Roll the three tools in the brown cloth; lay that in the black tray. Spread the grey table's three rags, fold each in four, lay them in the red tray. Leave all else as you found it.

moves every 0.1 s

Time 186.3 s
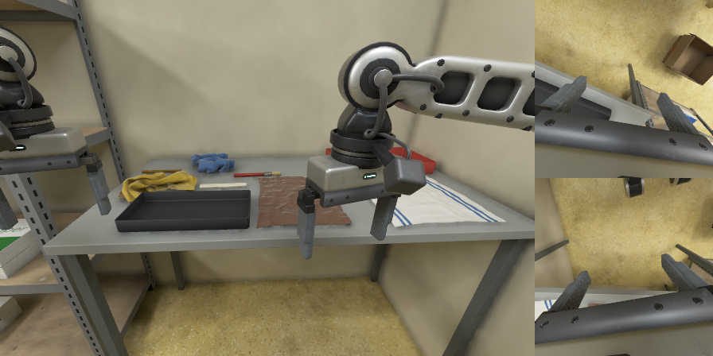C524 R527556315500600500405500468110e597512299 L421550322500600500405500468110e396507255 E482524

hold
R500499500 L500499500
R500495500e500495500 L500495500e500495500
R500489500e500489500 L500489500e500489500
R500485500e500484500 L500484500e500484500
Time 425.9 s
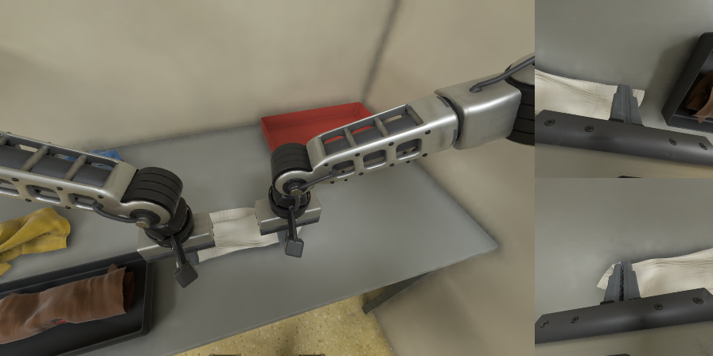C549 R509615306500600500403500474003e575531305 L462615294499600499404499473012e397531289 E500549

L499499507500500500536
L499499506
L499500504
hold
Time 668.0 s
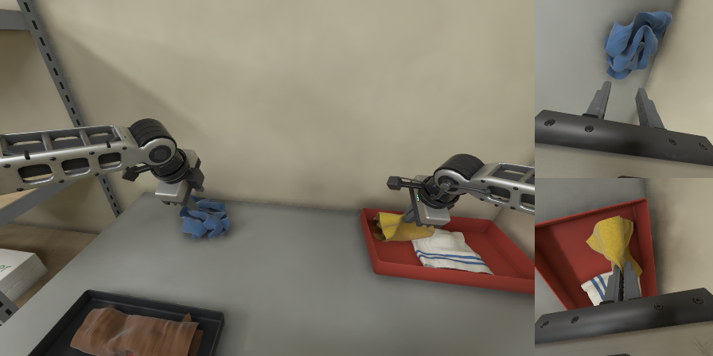C532 R592604365507589545513455588004e618539276 L456586363507588546513453587039e403529285 E494532

R498517486503500500500
R498518487503500499500
R498518488504500499500
R498518488504500500500
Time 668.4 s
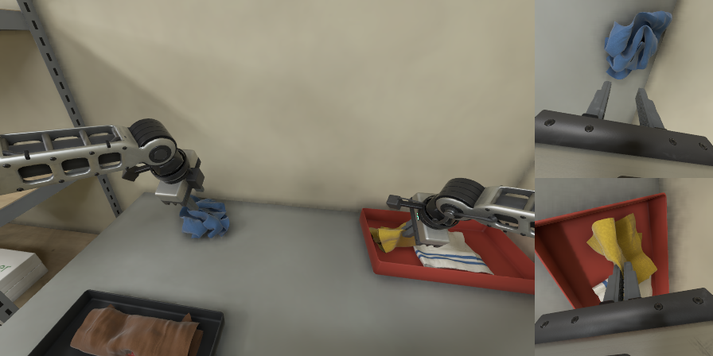C532 R591612359508587549513450586004e620541272 L456586363507588546513453587039e403529285 E494532

R499518488503500500500
R499516490502500499500
R498513492502500499500
R499511492
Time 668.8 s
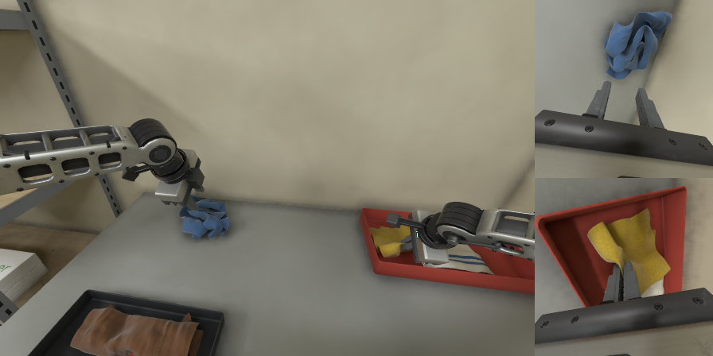C532 R591619355508585553513447584004e621543270 L456586363507588546513453587039e403529285 E494532

R499510493501500500500
R499509494
R499507495
R499506496501500500500
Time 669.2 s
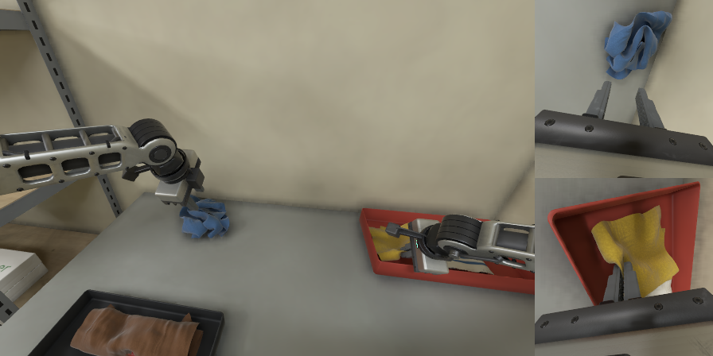C532 R590622352508584553513446583004e621544269 L456586363507588546513453587039e403529285 E494532

hold
R500501499
hold
hold
R500495503499500500500
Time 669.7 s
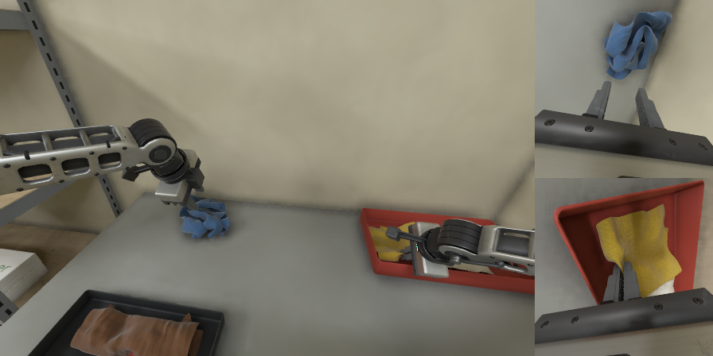C532 R590623351508584554513445583004e622544268 L456586363507588546513453587039e403529285 E494532

R501490506498501501500
R501486509498501501500
R502485509498501501500
R502483511498501501500
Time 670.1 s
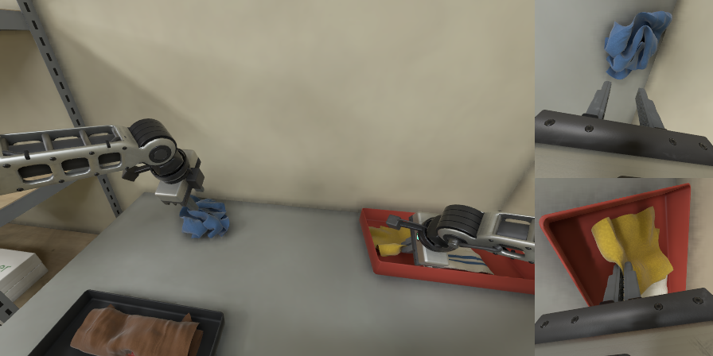C532 R591618354508585551515448584004e621543269 L456586363507588546513453587039e403529285 E494532

R501481512497502501500
R502479514497502501500
R503477516497502502500e495492510
R503474518497503502500e493489514
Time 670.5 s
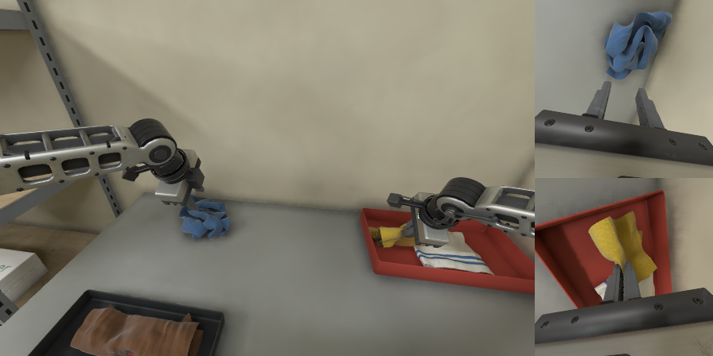C532 R592609360507588547518452586004e619541273 L456586363507588546513453587039e403529285 E494532

R503473520496503502500e491492515
R503473521496503502500e490494516
R504476520497503502500e489494517
R504478520498503502500e490493514
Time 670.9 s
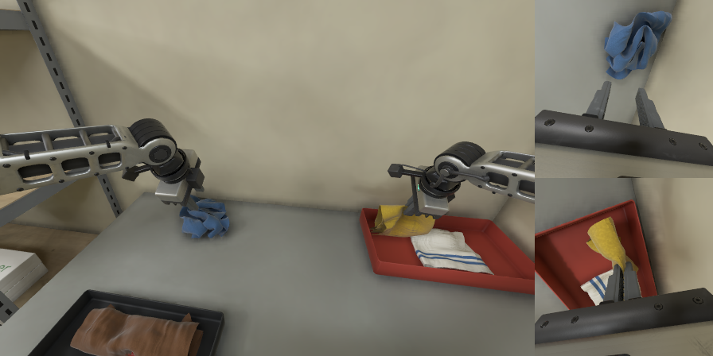C532 R593598369506590542524458587004e615537279 L456586363507588546513453587039e403529285 E494532

R503480519498504502500
R503481519498504502500
R503483518499504501500
R503487517500504501500
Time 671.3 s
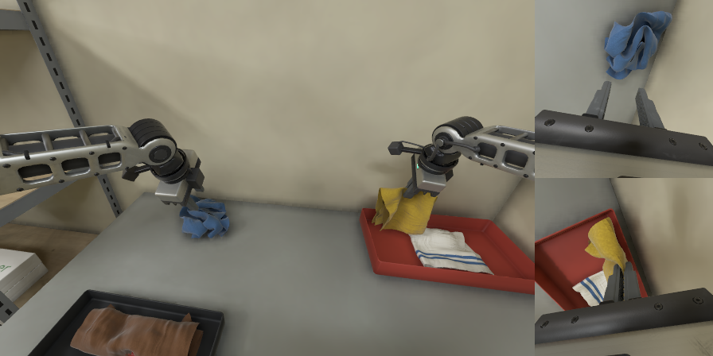C532 R594590377506592539530461587004e610535286 L456586363507588546513453587039e403529285 E494532

R502491516500503501500
R502496514500502501500
R502499512500502501500
R501501510501502501500
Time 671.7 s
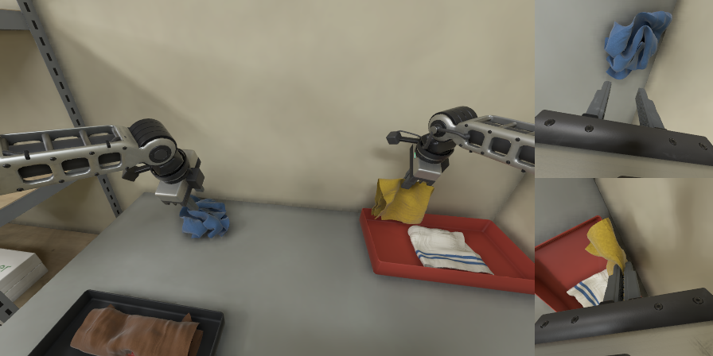C532 R595588383506592539533462586004e605535291 L456586363507588546513453587039e403529285 E494532

R500501509
R501501508501502500500
R500501507
R500500504501501500500
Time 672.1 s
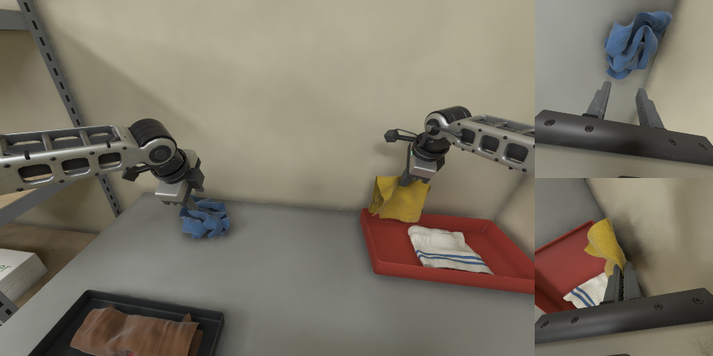C532 R595588386506592540536461585004e602535293 L456586363507588546513453587039e403529285 E494532

hold
hold
hold
hold
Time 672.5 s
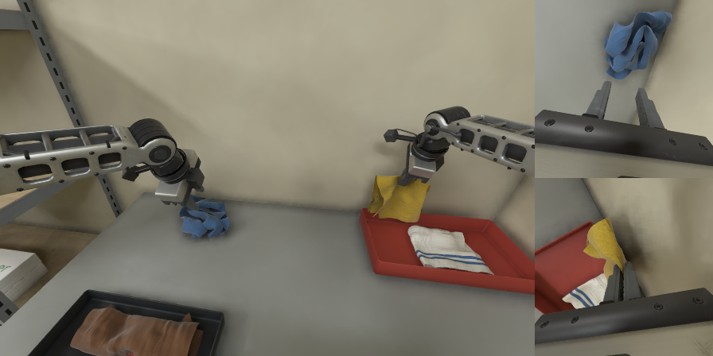C532 R595588387506591540536460584004e602535293 L456586363507588546513453587039e403529285 E494532

hold
hold
hold
R498491495499503503500
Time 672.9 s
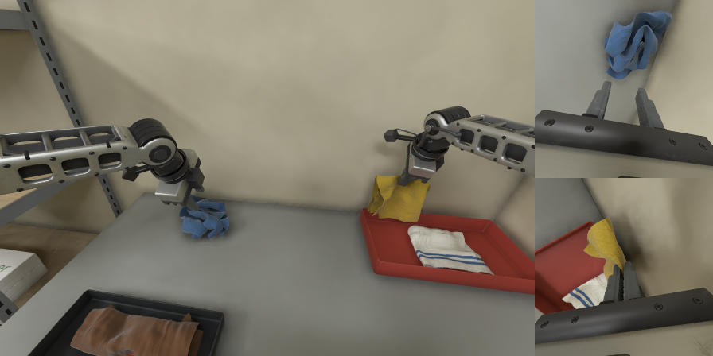C532 R595588387506591540536460584004e602535293 L456586363507588546513453587039e403529285 E494532

R495482490497507505500
R493475486496509507500
R491474485495511508500
R490478485495512508500
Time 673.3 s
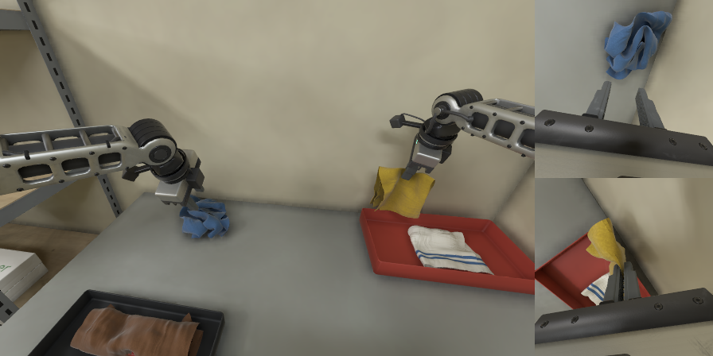C532 R593579381502594535550469581004e604531291 L456586363507588546513453587039e403529285 E494532

R490483487496512507500
R489491489497512507500
R489497491497513507500
R487501492497513507500
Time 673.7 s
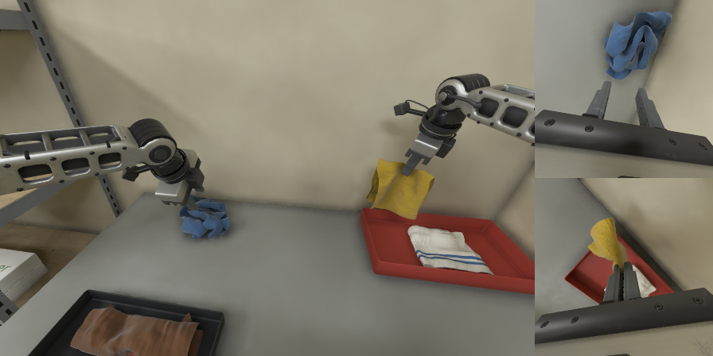C532 R588574377498595530566478572004e605529290 L456586363507588546513453587039e403529285 E494532

R484501493497514507500
R482501493497514506500
R481501493496515506500
R481501494496515506500
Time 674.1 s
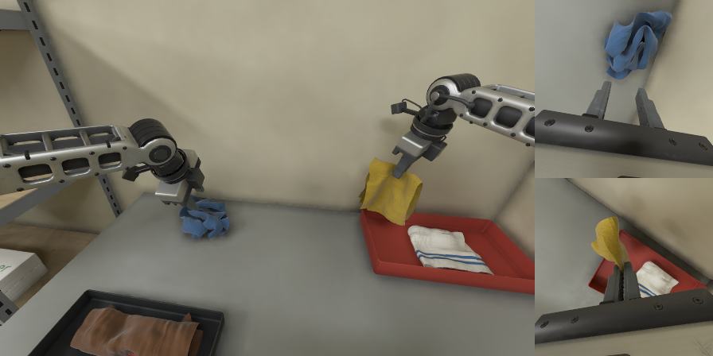C532 R581575374495596526582488557004e605530291 L456586363507588546513453587039e403529285 E494532

R481501495497516506500
R480501495497516506500
R479502495497516506500
R479502495497515506500
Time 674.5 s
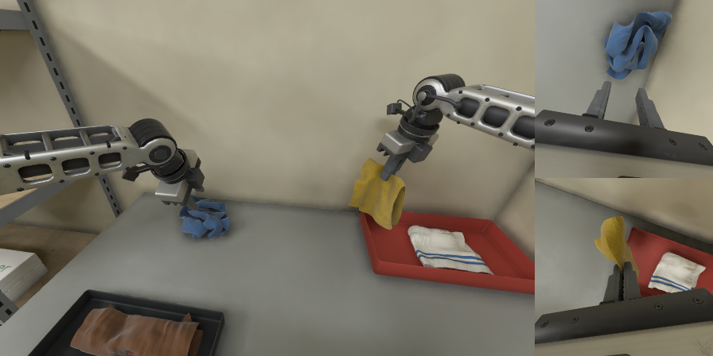C532 R572575371493597523593498536004e603530292 L456586363507588546513453587039e403529285 E494532

R481502496497515505500
R482501497497515505500
R483502497497514505500e496496502
R484502497498513505500e497496502
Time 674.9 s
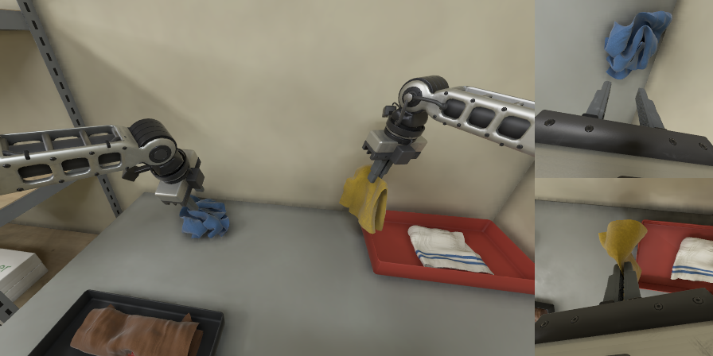C532 R564576370490597521599507516004e601529294 L456586363507588546513453587039e403529285 E494532

R486502498498512505500e498500501
R488503498498510504500
R490504499498509504500
R493503499499508504500
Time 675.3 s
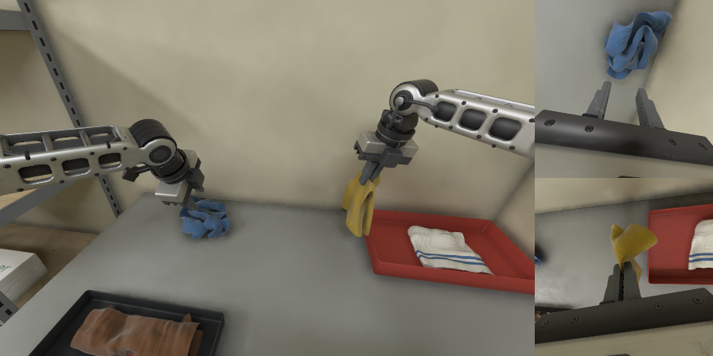C532 R559578369487597520599513499004e600530294 L456586363507588546513453587039e403530285 E494532

R496504499499507504500
R498508500499505503500
R499513500500504503500
R500519500500504504500
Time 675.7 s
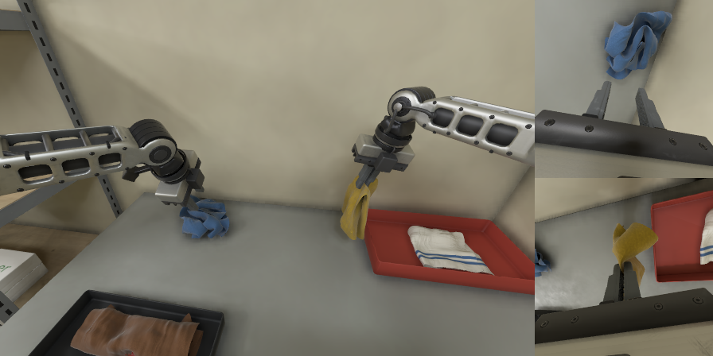C532 R558581369484597520598518491004e601532294 L456586363507588546513453587039e403530285 E494532

R501523500500503504500
R501522500500502504500
R501519500501502504500
R505513499501501503500
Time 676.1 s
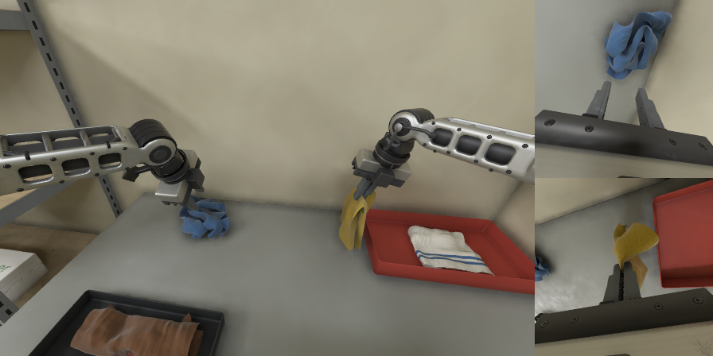C532 R558590369479596521596524487004e602536293 L456586363507588546513453587039e403530285 E494532

R510509498500500503500
R517506497500500503500
R523505497501500503500
R526505496501499503500
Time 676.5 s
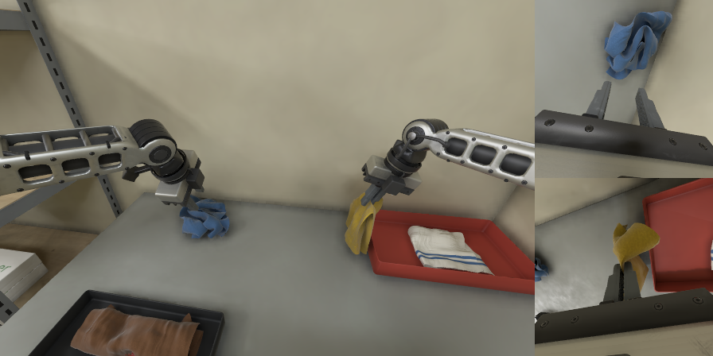C532 R565593368475594521595528487004e606538289 L456586363507588546513453587039e403530285 E494532

R526506496500499503500
R525507496500500504500
R524508496501500504500
R524509496501500504500
